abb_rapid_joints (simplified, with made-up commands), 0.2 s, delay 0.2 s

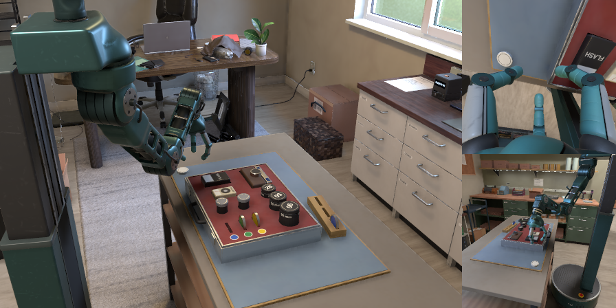R joints -66 36 82 13 -80 162, 278 503 129, -1 0 -100, -7 -100 0, 63, tips 0 -40 152, 34 20 152, -34 20 152. Torso joints 693. Base. Camera 220 -1000 885, 11 89 -45, 99 -13 -1
MoveAbsJ [-65.8,35.5,82.2,13.2,-80.1,162.0], v10, fine, tool0;
g_MoveTo 62.5;
Set_thumb [0.0,-39.7,152.1];
Set_index [34.3,19.8,152.1];
Set_middle [-34.1,19.7,151.8];
Set_torso [693.1];
Set_base [0.0,0.0,0.0];

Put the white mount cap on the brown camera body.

MoveAbsJ [-71.6,47.6,56.1,15.5,-66.5,156.8], v600, fine, tool0;
g_MoveTo 62.6;
Set_thumb [0.0,-39.2,152.1];
Set_index [34.0,19.7,152.1];
Set_middle [-33.3,19.3,151.7];
Set_base [-0.1,0.0,0.0];
